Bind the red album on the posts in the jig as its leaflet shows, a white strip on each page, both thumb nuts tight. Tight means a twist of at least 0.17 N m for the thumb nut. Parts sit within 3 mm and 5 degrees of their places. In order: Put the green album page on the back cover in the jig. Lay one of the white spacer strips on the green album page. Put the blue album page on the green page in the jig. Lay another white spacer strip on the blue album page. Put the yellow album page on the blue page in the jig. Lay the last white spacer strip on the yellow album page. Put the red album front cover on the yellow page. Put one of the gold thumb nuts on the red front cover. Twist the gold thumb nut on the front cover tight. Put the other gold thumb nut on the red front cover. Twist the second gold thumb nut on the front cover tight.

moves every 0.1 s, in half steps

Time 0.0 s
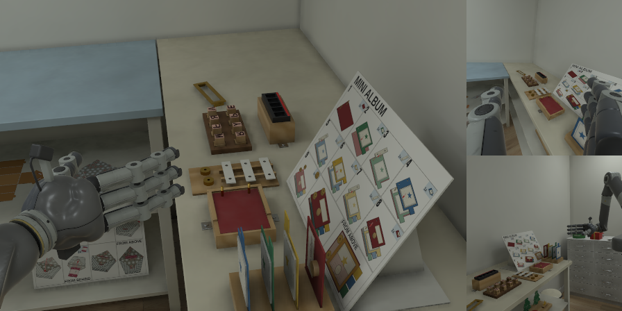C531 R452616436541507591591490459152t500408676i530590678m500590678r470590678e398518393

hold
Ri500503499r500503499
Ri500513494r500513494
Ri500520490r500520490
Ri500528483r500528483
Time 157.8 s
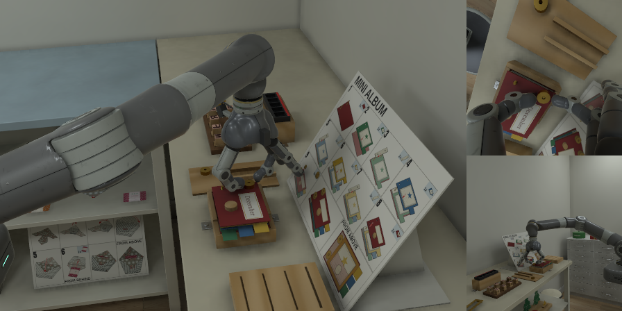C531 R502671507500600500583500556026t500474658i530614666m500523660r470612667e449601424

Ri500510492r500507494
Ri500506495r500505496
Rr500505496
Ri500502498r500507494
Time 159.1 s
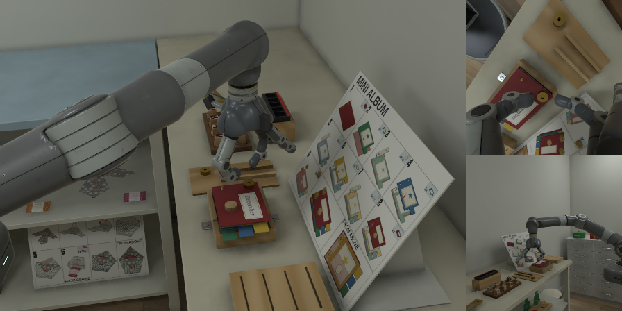C531 R500665510500600500562500578035t500470658i530625657m500528661r470623658e447597426

R480494523500438500500e501502511
R480496523500436500500e500498513
R480494523500436500500e498494514
R480496523500436500500e498496514
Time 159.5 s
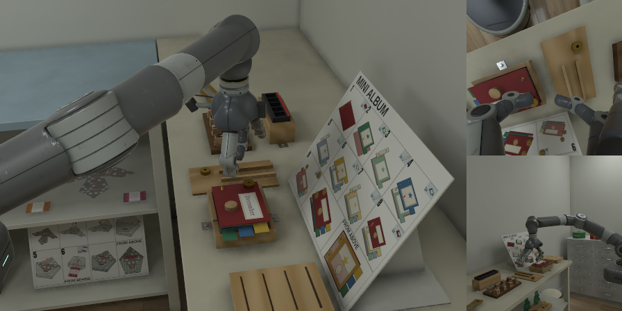C531 R495664515500600500517500598035t500469658i530625657m500528661r470623658e447596429

R481496521500436500500e498496514
R481496521500434500500e500496515
R480496523500436500500e499496516
R480498523500436500500e499496516
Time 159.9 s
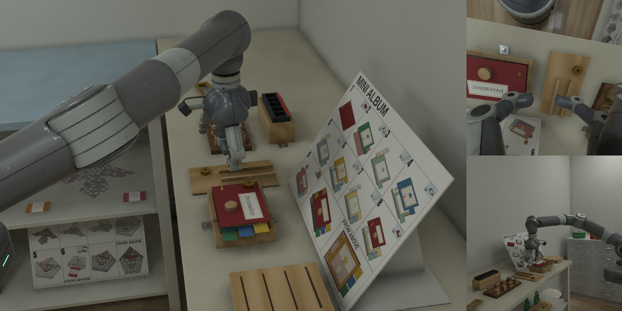C531 R491664520500600500468500595035t500469658i530625657m500528661r470623658e447595432

R482500524500436500500e499498516
R482502524500436500500e499500516
R480504523500436500500e500502515
R480506523500436500500e500502513
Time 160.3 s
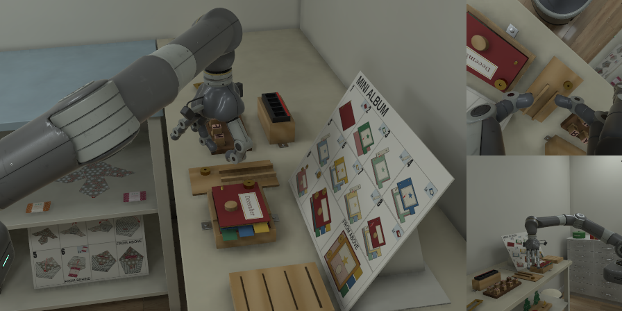C531 R487664526500600500426500568035t500469658i530625657m500528661r470623658e447595435

R481508521500436500500e502504515
R482510524500434500500e502504515
R482508526500434500500e502504515
R480508523500436500500e500502515
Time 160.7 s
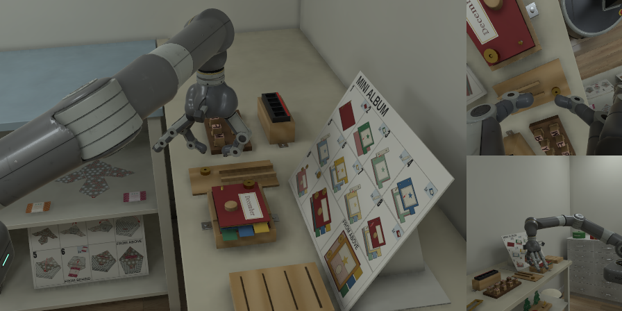C531 R483666531500600500403500523035t500469658i530625657m500528661r470623658e447596438

R480508523500436500500e500504515
R480508523500436500500
R481508521500438500500
R483508520500442500500
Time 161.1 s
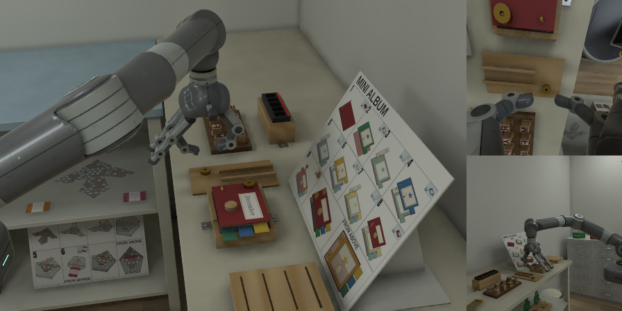C531 R479668536500600499403500475035t500469658i530625657m500528661r470623658e447596442

R486506519500450500500e501506511
R489506515502462501500e502508507
R493504508502478501500e501504503
Re500502500
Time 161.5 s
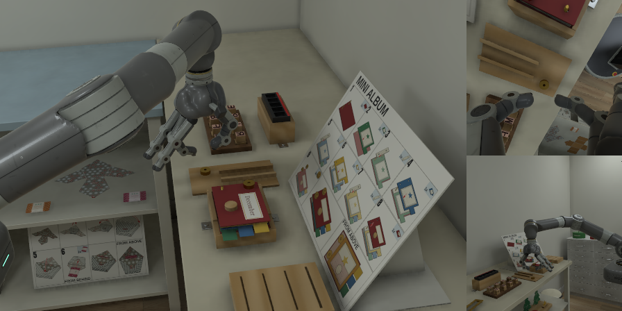C531 R477669539500600500412500452035t500469658i530625657m500528661r470623658e447597444

hold
hold
R499514497500498500500
R499530497500494500500
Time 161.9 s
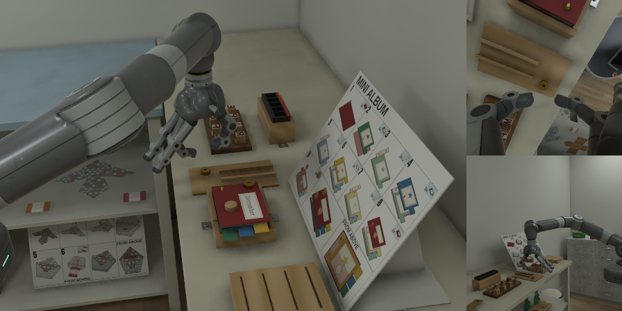C531 R476671538500600500413500451035t500469658i530625657m500528661r470623658e447598444

R501538498500492500500
R501538498500492500500
R501536498500492500500e511522497
R500534500500494500500
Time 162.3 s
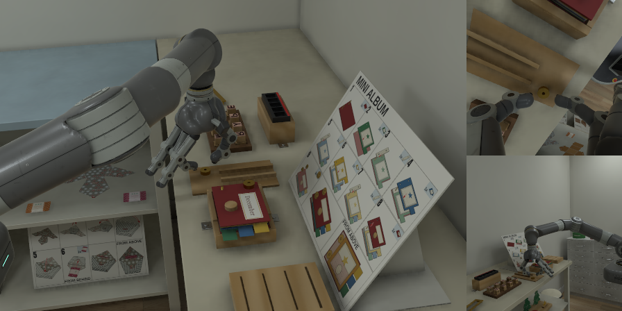C531 R477680538500600500416500446035t500469658i530625657m500528661r470623658e449602444

R500526500
R498516499500498500500
R499508497
hold
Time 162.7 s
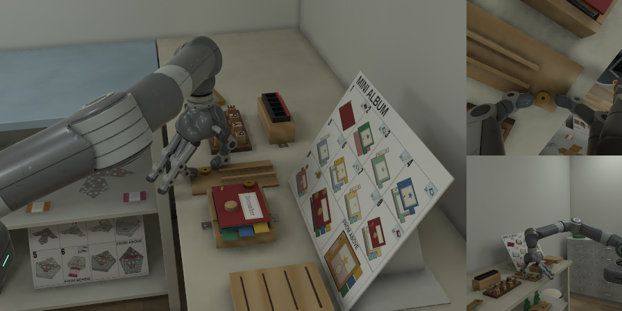C531 R477683538500600500417500445035t500469658i530625657m500528661r470623658e450604443

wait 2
Rt500505500m500494500r500501499
hold
Rt500505500r500502498
Rt500503500m500494500
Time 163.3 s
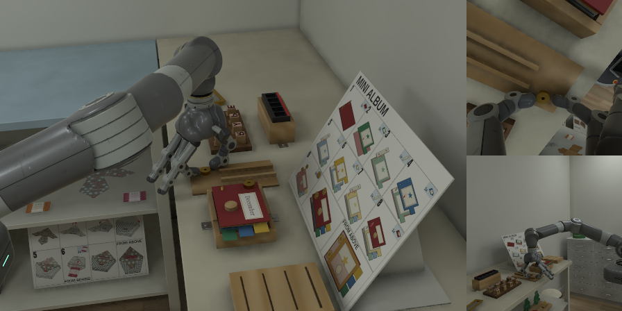C531 R477683538500600500417500445026t500474658i530625657m500523661r470622659e450604443

Rt500503500m500494500
Rt500503500m500494500
Rt500504499m500494499
Rt500504499m500494499
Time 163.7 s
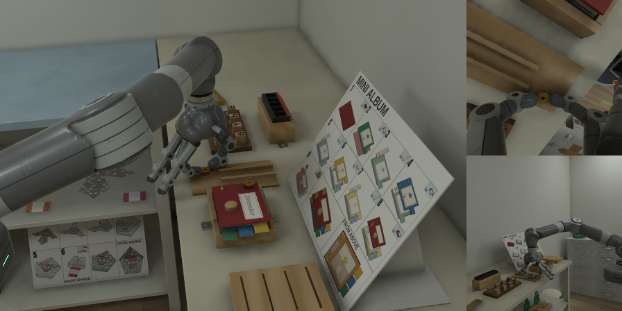C531 R477683538500600500417500445017t500477658i530625657m500517661r470622659e450604443

Rt500500499i500499501m500497498r500502498
Rt500502498i500494505m500495497r500499501
Ri500493506r500495504
Rt500504499i500492506m500494498r500493505
Ri500492506m500495498r500493505
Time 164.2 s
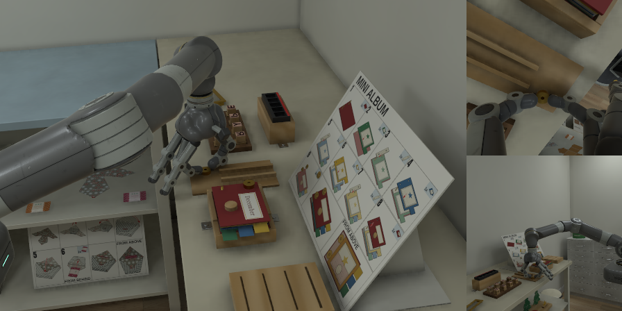C531 R476683538500600500417500445016t500477658i530618662m500516660r470617664e450604443

Ri500492506r500492506
Ri500492505r500492505
R500496500i500492505r500492505
R501486496i500492505
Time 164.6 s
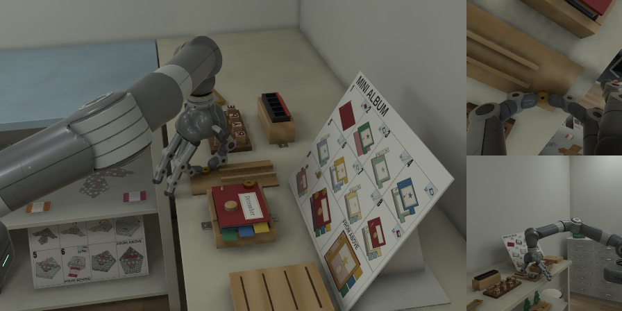C531 R477682538500600500417500445015t500477658i530608669m500516660r470607670e450603443

R505470489500502500500i500493504m500494498r500495503
R509454478500508500500i500494503r500495503
R514444462500516500500e491472468
R520440448500526500500e490472457
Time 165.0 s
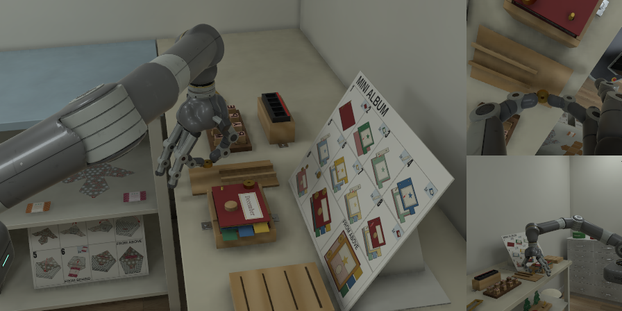C531 R478673533500600500413500450015t500477658i530601673m500515661r470602673e448598439

R525446434500534500500e487470448
R526460429500538500500e486474443
R524478428500538500500e490482445
R523492432499536502500e491490449
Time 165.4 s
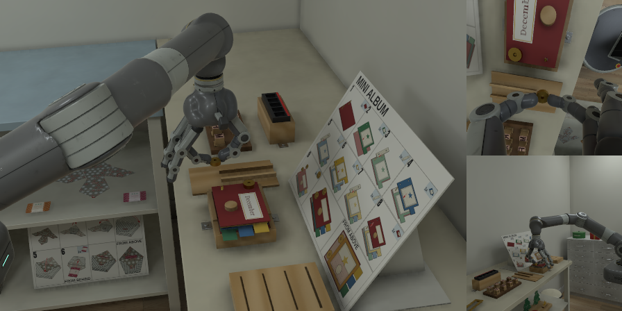C531 R484665518500600501403501476015t500477658i530600673m500515661r470601673e445593426

R519498439497528501500e493496456
R515502450498522499500
R510504468500514500500
R504502487
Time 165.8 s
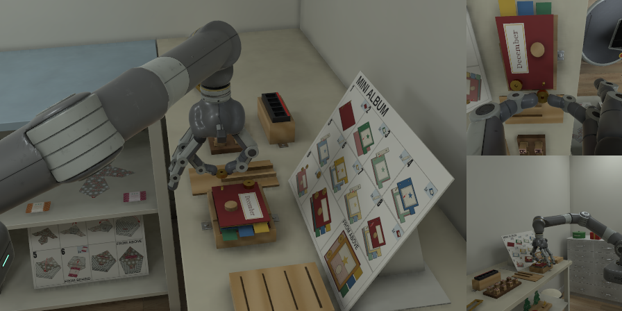C531 R487665507500600500400500493015t500477658i530600673m500515661r470601673e444593418

hold
R499500502498500499500
hold
R499502496
